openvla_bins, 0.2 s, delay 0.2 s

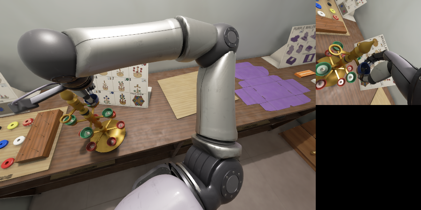R -215 -22 337, 0 59 81, -60 -65 47, 33, tips 13 16 104, 20 61 105, 5 62 105, -8 36 46. Base. Head -31 54. Camera 558, 0 -59 -81

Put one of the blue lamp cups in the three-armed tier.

128 125 124 128 128 128 104 129 120 129 129 132 129 128 132 129 128 128 128 128 128 128 128 128
